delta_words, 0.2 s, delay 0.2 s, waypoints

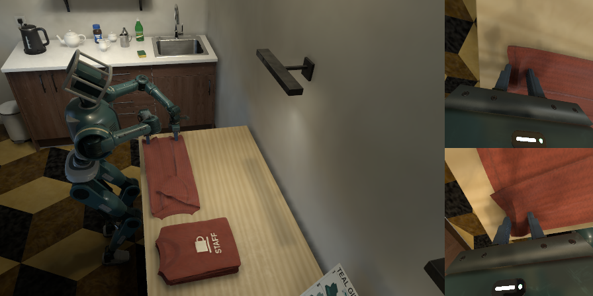R -424 1301 1673, 1 100 1, 24 1 -97, 35. L -246 1301 1719, 0 100 0, 24 0 -97, 32. Base. Camera 1318, 3 62 78, 100 -5 0

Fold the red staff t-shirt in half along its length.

R right 2 down 4 near 3 ccw 1 close 8 L down 4 near 2 tipaway 0 close 7 B500500500
